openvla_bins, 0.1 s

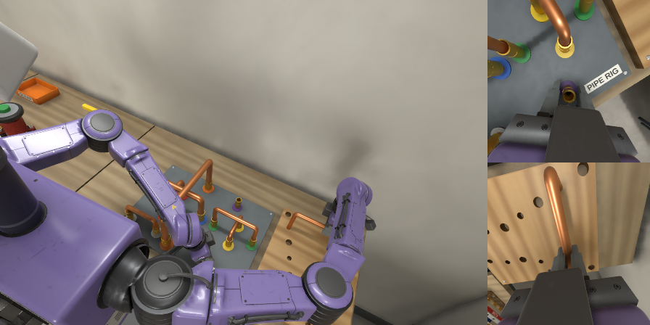R 283 227 909, -13 67 73, 43 -62 65, 13. L -117 292 860, 16 58 80, 36 72 -59, 35. Base. Camera 1741, 14 -67 -73

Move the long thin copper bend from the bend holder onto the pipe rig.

128 128 128 128 128 128 0 128 128 128 128 128 128 97 128 128 128
